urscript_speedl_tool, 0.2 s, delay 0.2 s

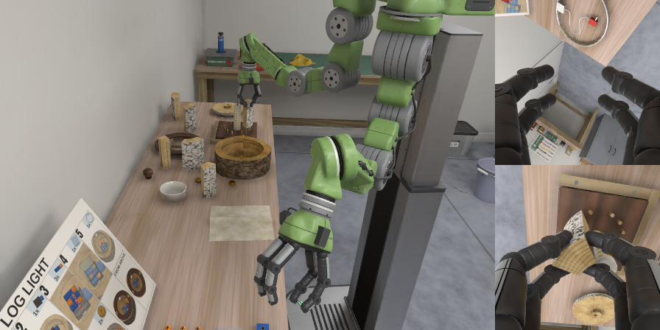R 20 610 1685, 0 100 0, -99 0 -14, 10, tips 20 -12 145, 18 14 145, -18 9 144, -18 -11 144. L 80 527 499, -32 81 -49, 85 47 22, 51, tips 18 33 147, 18 -33 147, -18 -33 147, -18 33 147. Base. Camera 779, 1 48 88, 100 -3 0

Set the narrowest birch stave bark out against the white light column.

speedl(in_tool([0.001, 0.000, 0.028, 0.06, -0.03, -0.11]), a=5) # right
rq_move(255) # right
set_thumb([0.000, 0.000, 0.000]) # right
set_index([0.000, 0.000, 0.000]) # right
set_middle([0.000, 0.000, 0.000]) # right
set_ring([0.005, 0.001, -0.004]) # right
speedl(in_tool([0.000, 0.000, 0.000, 0.00, 0.00, 0.00]), a=5) # left
rq_move(152) # left
set_thumb([0.000, 0.000, 0.000]) # left
set_index([0.000, 0.000, 0.000]) # left
set_middle([0.000, 0.000, 0.000]) # left
set_ring([0.000, 0.000, 0.000]) # left
set_base([0.000, 0.000, 0.00])
